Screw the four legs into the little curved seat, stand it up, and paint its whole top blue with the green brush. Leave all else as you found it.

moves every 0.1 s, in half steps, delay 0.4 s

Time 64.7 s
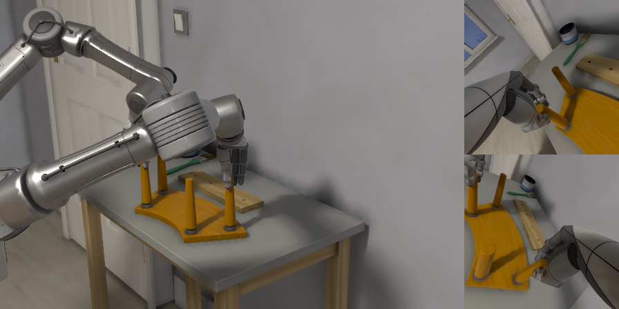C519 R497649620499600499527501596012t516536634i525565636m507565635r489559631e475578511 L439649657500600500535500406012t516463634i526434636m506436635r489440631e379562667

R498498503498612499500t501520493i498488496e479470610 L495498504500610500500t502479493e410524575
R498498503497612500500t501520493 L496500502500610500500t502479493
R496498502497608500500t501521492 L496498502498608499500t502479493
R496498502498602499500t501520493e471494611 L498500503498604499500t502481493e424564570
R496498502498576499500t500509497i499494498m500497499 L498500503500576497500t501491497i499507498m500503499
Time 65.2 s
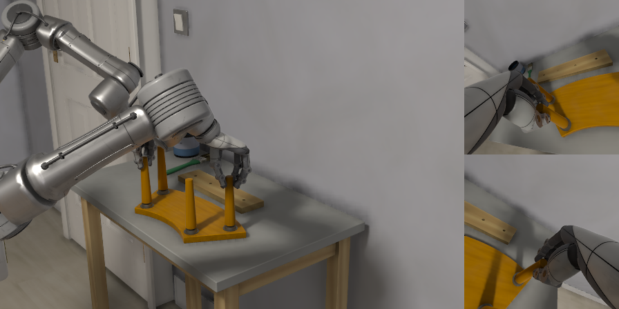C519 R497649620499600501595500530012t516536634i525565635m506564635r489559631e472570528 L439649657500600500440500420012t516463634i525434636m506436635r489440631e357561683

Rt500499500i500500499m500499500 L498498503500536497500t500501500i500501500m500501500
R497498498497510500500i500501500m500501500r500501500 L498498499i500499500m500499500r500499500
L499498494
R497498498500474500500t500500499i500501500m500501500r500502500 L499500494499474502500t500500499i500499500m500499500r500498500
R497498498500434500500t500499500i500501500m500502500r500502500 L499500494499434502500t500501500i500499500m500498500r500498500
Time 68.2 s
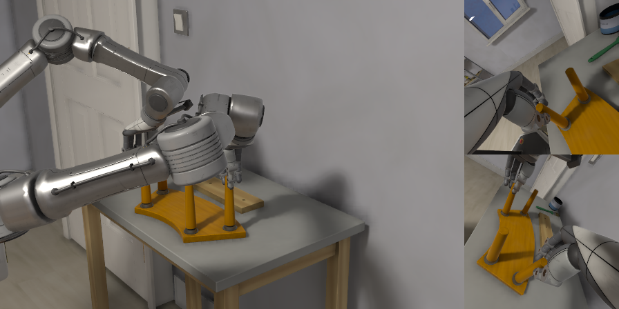C519 R497649620500600500477500597013t516538634i525567635m506566635r489562631e481591512 L440649657500600500576500435013t517461634i525432635m507433634r489437631e385567665

R497498500498566499500t500514495e480452487 L494498501500566500500t501481493
R494498498498586499500t500514495 L493498500500586500500t501481493
R493498500501588498500t500516494i498490497 L493498500500588500500t501481493
R493498500501588498500t501518494i498489497m500494498 L493498500500588500500t501481493e453476525
R494498501501596498500t501519493i498488496e501494528 L494498501500596500500t501481493
R496500502501606498500t500518493m500493497 L494498501500604500500t501481493m500504498
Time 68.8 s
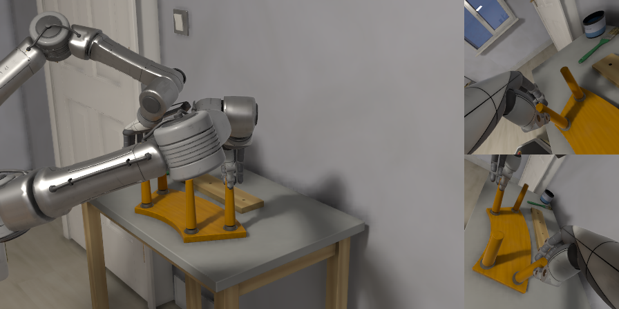C519 R497649620500600499499501600012t517539634i526567635m506566635r489562631e479586510 L440649657500600500560500420013t517461634i524432635m506433635r489437631e383564665

R495500504501610498500t500518493e499486574 L493500502498610499500t501481493
R496498505500610500500t500518493 L493500502498610499500t501482493e413512572
R496498505500610500500t500518493 L493498502498610499500t501482493
R498498503498610499500t500519493e479478614 L494500501500610500500t500482493
R498498503498606499500t500519493m500494498 L495500504498606499500t500482493i499512496
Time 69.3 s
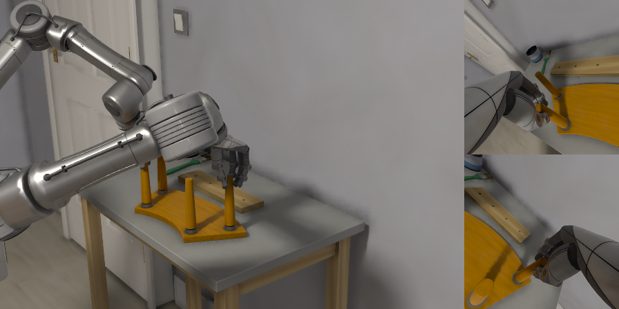C519 R496649620500600500580500561012t517539634i526567635m506566635r489562631e477579518 L439649657500600501471500404012t517461634i524432635m507433635r489437631e365559676

R498498503497600500500t500516494i498490497m500495498 L495500504498600499500t500485495i499510497
R497498500497568500500t500507498i499496499m500498499 L498498503498568499500t500494498i499505499m500502499e455548543
R498498499499530502500t500499500i500501500m500500499 L499498502498530499500t500501500i499500500m500501500
Rm500501500r500501500 L500498497498506499500t500501500m500499500r500499500
R500498497500498500500i500501500r500502500 L501500496498496499500t500501500i500499500r500498500
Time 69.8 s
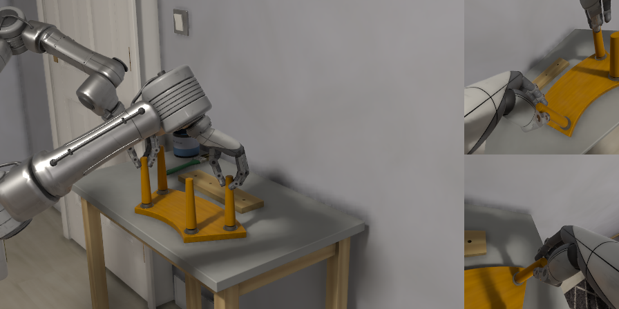C519 R496649620500600501598500479012t517539634i526567635m506566635r489562631e473574538 L438649657499600501408500460012t517460633i525431635m507433635r489437631e347566691

R498500499500466500500t500500499i500501500m500501500r500502500e506498479 L501500496498466499500m500499500r500498500
R500500497500428500500t500499500i500502500m500503500r500503500 L501500496500428500500t500502500i500498500m500498500r500497500
R499498492500402500500t499493500i500505500m500506500r500507500 L500496493500402500500t499507500i500496500m500495500r500494500
R500498493502392501500m500506500r500509500e526518397 L502496494502392501500t499508500i500495499m500496500r500493500
R500498497502390501500i499502500m500502500 L502498497502388501500i500498499m500499500
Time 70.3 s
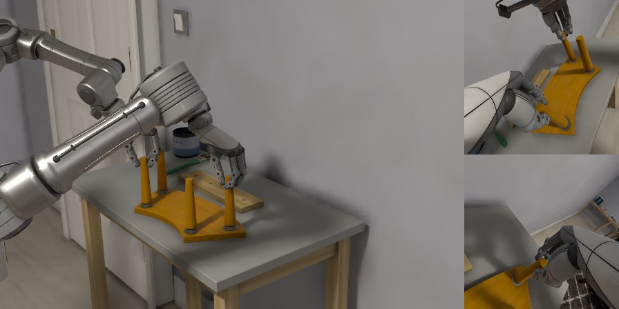C519 R496649621500600500587500451016t516536634i526569635m506567635r489563631e471574547 L438649658500600500401500488016t516463634i525430636m506431635r489436631e341571696

R500498497502390501500i499499500 L503498500502388501500i500501500e600474421
R498500496502390501500t500499500 L501498498502390501500i500503500
R498498496502390501500e506524426 L501498498502390501500
R500496497502396501500 L498498499502394501500i500501500
R500494500502404501500 L499500502502404501500
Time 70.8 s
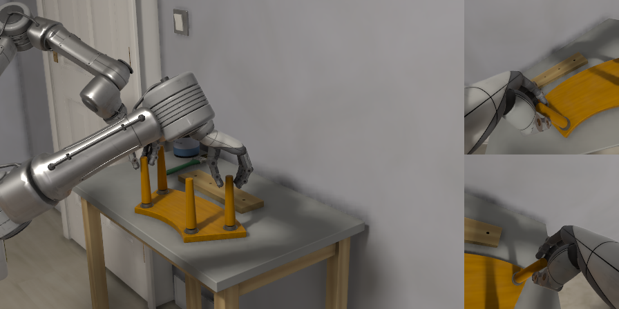C519 R496649620500600499593500537027t515530634i525573635m506573635r489573631e477578521 L439649657501600499447499415029t515471634i525425635m507427635r489427631e362559678

R502496501502410501500t500501500i500498500m500498500r500497500 L499500502502410501500t500499501m500502501r500503500e556526470
R502496501502410501500t501503500i500495500m500495500r500495500e528566506 L499500502500408500500t500497500i500504500m500504500r500505500
R499496502503412502500i500495500r500495500e535586519 L500498500500410500500t501496500m500505500r500505500
R497498500502438504500t500503501i500495500m500495500r500494500 L500500500499440502500t501495500i500504500m500505500r500505500
R496498502500472503500t500503501i500499500m501500500r500494500 L499500502499474502500i500504500m500505500r500505500
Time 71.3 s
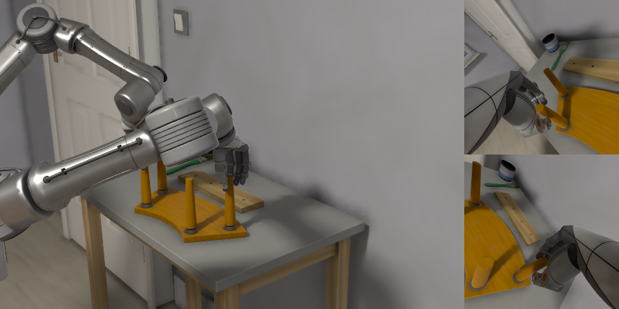C519 R497650619501600498535501594027t515529634i525572635m506573635r489573632e477581510 L439649657501600500526500404027t515471634i525427635m506428635r489427631e377561668

Rt501504500m500501500r500494500 Lt501497500i500504500m500500499r500505500
Rt501506500m500502500 Lt501496500i500504500m500499499r500504500
Rt501505500 Lt500497499i500501499m500502499
Rt500502500i500498500m500499500r500501500 L498498499t501491497i499505498m500505499
R497498500500518500500t500506498i499493498m500496499 L496498499501518498500t501491497i499506498
